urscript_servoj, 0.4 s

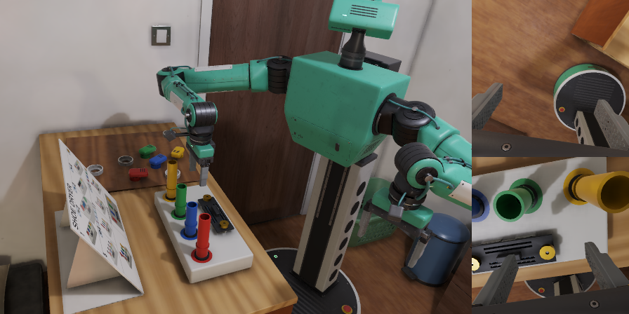R joints 75 47 -78 118 81 -96 89, 498 -189 173, 0 -1 -100, -32 -95 1, 80. L joints 59 73 -42 121 92 -110 45, 453 398 280, 0 0 -100, 0 -100 0, 110. Torso joints 677. Base. Camera 1187 579 833, -65 -58 -49, -71 70 11
servoj([1.3088, 0.8153, -1.3530, 2.0644, 1.4214, -1.6815, 1.5491]) # right
rq_move(69) # right
servoj([1.0322, 1.2711, -0.7369, 2.1155, 1.6002, -1.9217, 0.7836]) # left
rq_move(0) # left
set_torso([0.677])
set_base([0.000, 0.000, 0.0000])

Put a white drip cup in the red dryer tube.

servoj([1.2124, 1.0846, -1.3496, 2.1841, 1.3798, -1.5958, 1.3916]) # right
servoj([1.0330, 1.2700, -0.7373, 2.1152, 1.5990, -1.9226, 0.7841]) # left
set_base([0.000, 0.000, 0.0002])
